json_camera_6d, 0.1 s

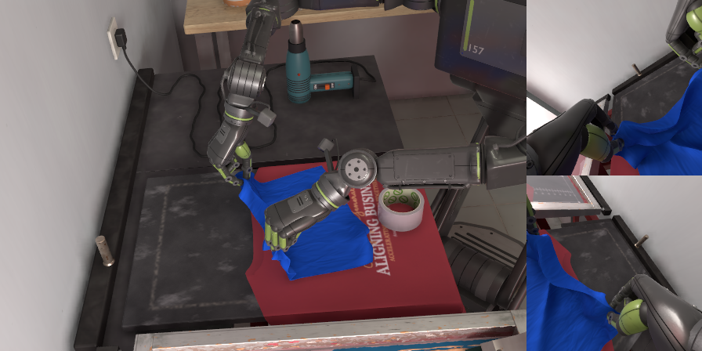R -44 6 1289, 34 65 68, -82 56 -12, 0, tips 13 39 123, 16 56 125, 7 45 63, -10 43 56, -22 41 51. L 26 132 1130, -18 78 60, 95 -2 32, 0, tips 16 -33 124, 18 -51 126, 7 -45 63, -10 -43 56, -22 -42 51. Camera 946, -8 -74 -66
{"right": {"position": [-0.044, 0.006, 1.289], "rotation": [0.457, 0.514, -0.725, -0.820, 0.560, -0.120], "gripper": 0.000, "thumb": [0.013, 0.039, 0.123], "index": [0.016, 0.056, 0.125], "middle": [0.007, 0.045, 0.063], "ring": [-0.010, 0.043, 0.056], "little": [-0.022, 0.041, 0.051]}, "left": {"position": [0.026, 0.132, 1.130], "rotation": [-0.261, -0.625, 0.736, 0.948, -0.023, 0.317], "gripper": 0.000, "thumb": [0.016, -0.033, 0.124], "index": [0.018, -0.051, 0.126], "middle": [0.007, -0.045, 0.063], "ring": [-0.010, -0.043, 0.056], "little": [-0.022, -0.042, 0.051]}}

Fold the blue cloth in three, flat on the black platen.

{"right": {"position": [-0.046, 0.004, 1.290], "rotation": [0.451, 0.517, -0.728, -0.823, 0.557, -0.114], "gripper": 0.000, "thumb": [0.016, 0.050, 0.119], "index": [0.018, 0.045, 0.120], "middle": [0.006, 0.045, 0.063], "ring": [-0.010, 0.042, 0.056], "little": [-0.021, 0.041, 0.051]}, "left": {"position": [0.025, 0.132, 1.129], "rotation": [-0.260, -0.625, 0.736, 0.948, -0.022, 0.316], "gripper": 0.000, "thumb": [0.016, -0.049, 0.119], "index": [0.020, -0.034, 0.119], "middle": [0.007, -0.045, 0.062], "ring": [-0.010, -0.043, 0.056], "little": [-0.021, -0.042, 0.050]}}
